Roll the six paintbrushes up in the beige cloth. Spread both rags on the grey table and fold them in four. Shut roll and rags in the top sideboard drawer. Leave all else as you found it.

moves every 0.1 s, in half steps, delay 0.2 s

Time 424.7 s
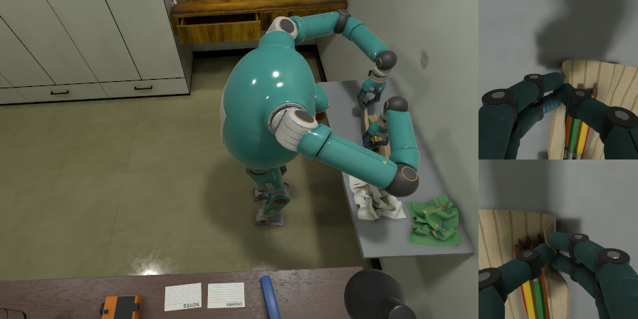C558 R626736410499600500401499512000t500488644i512500646m488500645e606676338 L633734464500600499599500488000t500506645i512497646m488496647e604676534

R486504502 L488510502
R482506502500502498500 L484512502
R480506502 L482512500
R480506502 L484514500
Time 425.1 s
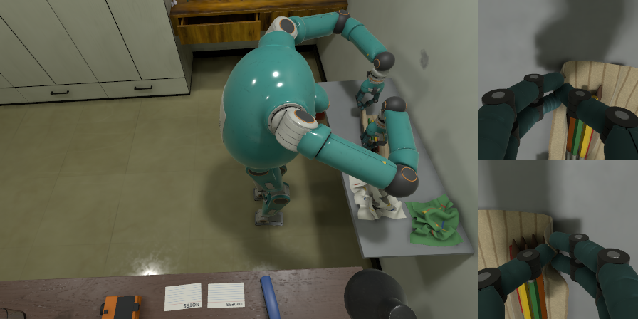C558 R624737410499600500401499512000t500488644i512500646m488500645e606676338 L631735465500600499599500488000t500506645i512497646m488496647e603677535

R480508502 L484516500502500500500
R482512502 L484516502
R482512502 L484518502
R480514502 L484518502
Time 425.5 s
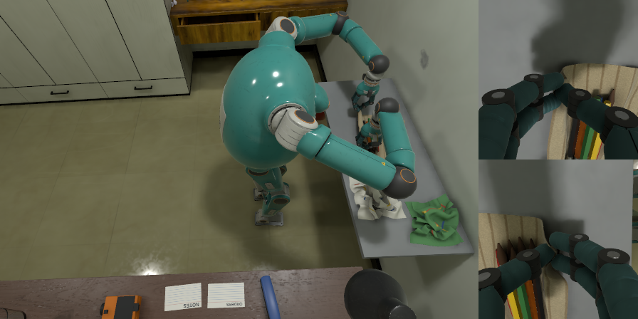C558 R620738411500600500401500513000t500488644i512500646m488500645e606678337 L627738465500600500599500488000t500506645i512497646m488496647e602678535

R480516504 L484520500
R482516502500498500500 L482520500
R484514502 L480518500500498500500
R484512502502496500500 L478514502500496500500
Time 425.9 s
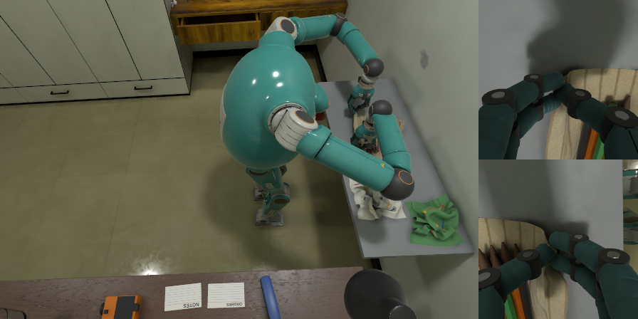C558 R616742411500600500401500513000t500488644i512500646m488500645e605680337 L624743465500600500599500488000t500506645i512497646m488496647e601681536

R484510500 L476512502500496500500
R486508498500496500500 L476510500500496500500
R486506500500494500500 L476508500500496500500
R488504500500494500500 L474504502500496500500
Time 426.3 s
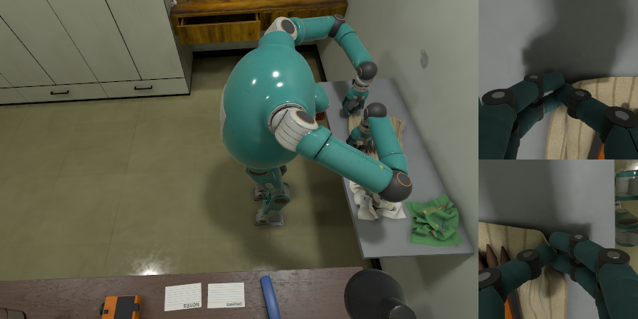C558 R612744411500600501401500510000t500487644i512500646m488500645e604682337 L619746465500600500600500491000t500506645i512497646m488496647e600683537

R490502498500496500500 L472502502500494500500
R490500498500496500500 L474500500500494500500
R490500500500496500500 L474500500500496500500
R490500500500496500500 L474500502500496502500
